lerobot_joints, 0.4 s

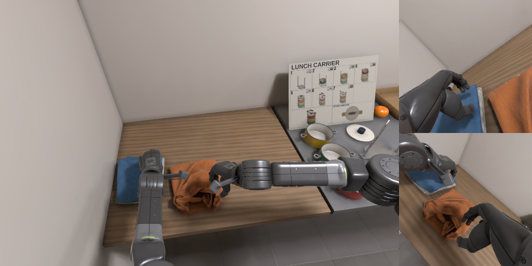R joints 95 2 -87 71 53 -71 74, 605 115 107, 3 14 -99, 100 6 4, 35, tips 15 21 125, 24 72 125, 6 72 126, -10 40 66, -22 39 60. L joints 93 27 -108 40 88 -11 16, 813 279 65, 45 -6 -89, -88 12 -46, 36, tips 15 -21 124, 24 -72 125, 6 -72 125, -10 -40 66, -22 -39 60. Torso joints 220. Base. Camera 226 296 764, 68 -23 -69, -35 -93 -4
{"right_j1.pos": 94.7, "right_j2.pos": 1.6, "right_j3.pos": -87.3, "right_j4.pos": 71.4, "right_j5.pos": 53.0, "right_j6.pos": -70.7, "right_j7.pos": 74.3, "right_grip.pos": 37, "right_thumb_x.pos": 15.1, "right_thumb_y.pos": 21.5, "right_thumb_z.pos": 124.6, "right_index_x.pos": 24.0, "right_index_y.pos": 71.7, "right_index_z.pos": 125.4, "right_middle_x.pos": 6.4, "right_middle_y.pos": 72.1, "right_middle_z.pos": 125.6, "right_ring_x.pos": -10.2, "right_ring_y.pos": 40.3, "right_ring_z.pos": 66.0, "right_little_x.pos": -21.7, "right_little_y.pos": 38.7, "right_little_z.pos": 59.7, "left_j1.pos": 92.6, "left_j2.pos": 27.1, "left_j3.pos": -108.3, "left_j4.pos": 39.5, "left_j5.pos": 88.4, "left_j6.pos": -10.8, "left_j7.pos": 16.2, "left_grip.pos": 38, "left_thumb_x.pos": 14.5, "left_thumb_y.pos": -21.0, "left_thumb_z.pos": 124.0, "left_index_x.pos": 23.7, "left_index_y.pos": -72.1, "left_index_z.pos": 125.5, "left_middle_x.pos": 6.5, "left_middle_y.pos": -72.2, "left_middle_z.pos": 125.5, "left_ring_x.pos": -10.2, "left_ring_y.pos": -40.1, "left_ring_z.pos": 66.1, "left_little_x.pos": -21.7, "left_little_y.pos": -38.7, "left_little_z.pos": 60.0, "t1.pos": 220.2, "forward.pos": 0.0, "left.pos": 0.0, "turn_left.pos": 0.0}

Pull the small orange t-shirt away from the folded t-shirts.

{"right_j1.pos": 94.7, "right_j2.pos": 1.6, "right_j3.pos": -87.3, "right_j4.pos": 71.5, "right_j5.pos": 53.0, "right_j6.pos": -70.8, "right_j7.pos": 74.3, "right_grip.pos": 37, "right_thumb_x.pos": 15.3, "right_thumb_y.pos": 21.6, "right_thumb_z.pos": 124.6, "right_index_x.pos": 23.9, "right_index_y.pos": 72.4, "right_index_z.pos": 126.1, "right_middle_x.pos": 6.7, "right_middle_y.pos": 72.3, "right_middle_z.pos": 125.3, "right_ring_x.pos": -10.3, "right_ring_y.pos": 40.8, "right_ring_z.pos": 65.9, "right_little_x.pos": -21.4, "right_little_y.pos": 38.7, "right_little_z.pos": 59.7, "left_j1.pos": 95.2, "left_j2.pos": 27.2, "left_j3.pos": -108.9, "left_j4.pos": 40.6, "left_j5.pos": 89.1, "left_j6.pos": -18.1, "left_j7.pos": 16.9, "left_grip.pos": 39, "left_thumb_x.pos": 16.2, "left_thumb_y.pos": -20.1, "left_thumb_z.pos": 124.6, "left_index_x.pos": 23.8, "left_index_y.pos": -71.4, "left_index_z.pos": 125.5, "left_middle_x.pos": 6.5, "left_middle_y.pos": -71.6, "left_middle_z.pos": 125.9, "left_ring_x.pos": -10.4, "left_ring_y.pos": -40.3, "left_ring_z.pos": 65.6, "left_little_x.pos": -21.4, "left_little_y.pos": -38.6, "left_little_z.pos": 60.0, "t1.pos": 220.2, "forward.pos": 0.0, "left.pos": 0.0, "turn_left.pos": 0.0}
